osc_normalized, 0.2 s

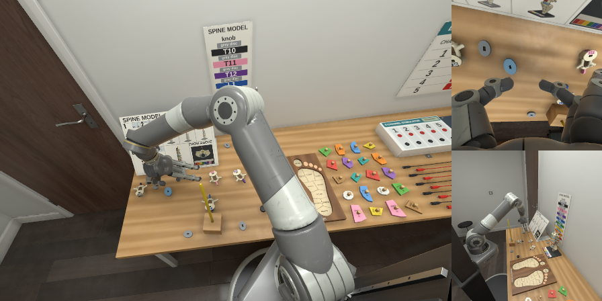R 654 -4 89, -7 -9 -99, -62 -77 11, 47, tips 0 -37 163, 30 124 158, 0 34 164, -30 125 157. Base. Camera 122 156 858, 46 -44 -77, -76 -64 -8

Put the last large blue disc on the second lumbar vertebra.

[0.087, 0.074, 0.034, 0.062, -0.041, 0.202, 0.38, 0.000, 0.013, -0.017, 0.000, 0.000, 0.000, 0.000, 0.000, 0.000, 0.000, -0.006, 0.003, 0.000, 0.000, 0.000]
